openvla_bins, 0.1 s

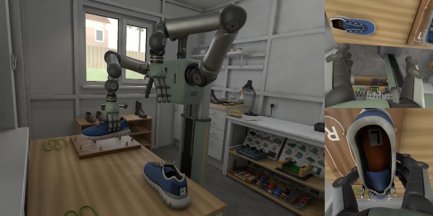R -291 107 1099, -6 98 17, 56 17 -81, 65, tips 0 -42 145, 23 40 146, 0 41 146, -23 42 147. L -32 -50 858, -5 98 17, -55 -17 82, 126, tips 0 76 145, 23 -74 147, 0 -74 147, -23 -74 147. Base. Camera 1216, 5 -98 -17

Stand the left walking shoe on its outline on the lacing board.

129 131 129 128 129 128 102 128 128 128 128 128 128 128 128 128 128 128 128 128 128 128 128 128 128 255 128 128 128 128 128 128 128 128 128 128 128 128 128 128 128
